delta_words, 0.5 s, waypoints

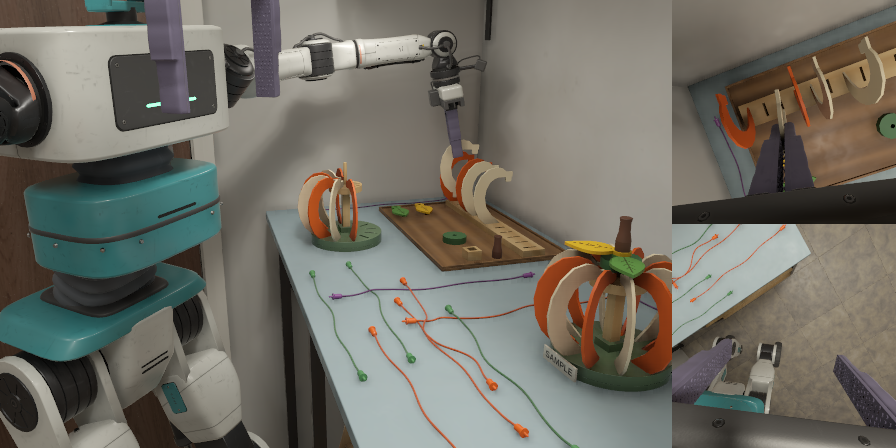R -105 55 591, 0 100 0, -48 0 -88, 128. L 289 294 1482, 19 98 3, 1 2 -100, 3. Base. Camera 459, -1 30 95, 100 2 0

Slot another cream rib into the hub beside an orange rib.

R right 0 tipaway 0 L left 123 up 3 near 43 cw 51 tipleft 5 close 3 B500500500
